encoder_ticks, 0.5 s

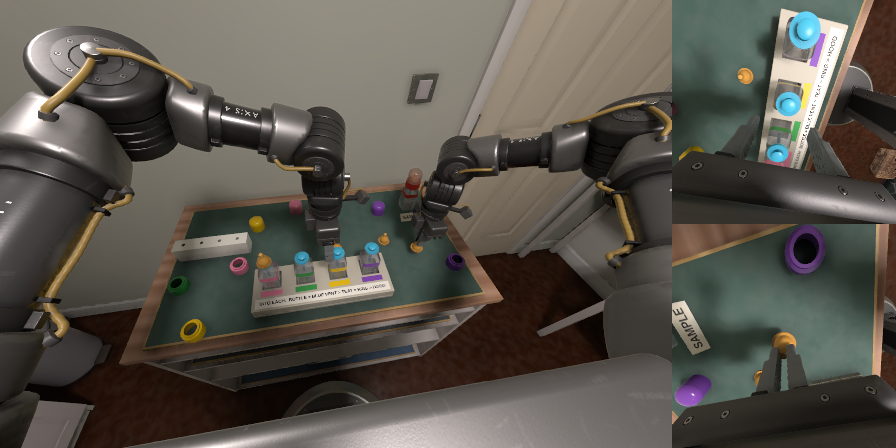R joints 102 40 -124 103 -63 3 61, 513 -329 84, 1 0 -100, -100 1 -1, 10. L joints 109 -7 -110 94 -66 18 -80, 465 -39 182, 0 0 -100, -100 1 0, 67. Torso joints 753. Base. Camera 128 -14 637, 66 -9 -75, -14 -99 0
3209,2508,639,3215,1336,2084,2740,10,3294,1974,798,3118,1292,2248,1139,67,753,0,0,2048

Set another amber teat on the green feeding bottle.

3310,2392,733,3307,1251,2180,2948,7,3343,2213,781,3303,1276,2235,1069,67,753,0,0,2048
